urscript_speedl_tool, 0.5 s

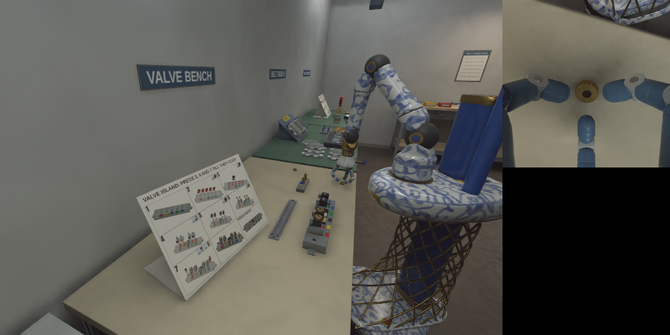R 499 548 1143, 0 100 0, -62 0 -78, 35, tips 0 -26 132, 22 13 133, -22 13 133. Base. Camera 565, 0 38 92, 100 -1 0

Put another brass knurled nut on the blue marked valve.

speedl(in_tool([-0.001, -0.001, 0.026, 0.00, 0.00, 0.00]), a=5)
rq_move(192)
set_thumb([0.000, 0.000, 0.000])
set_index([0.000, 0.000, 0.000])
set_middle([0.000, 0.000, 0.000])
set_base([0.000, 0.000, 0.000])
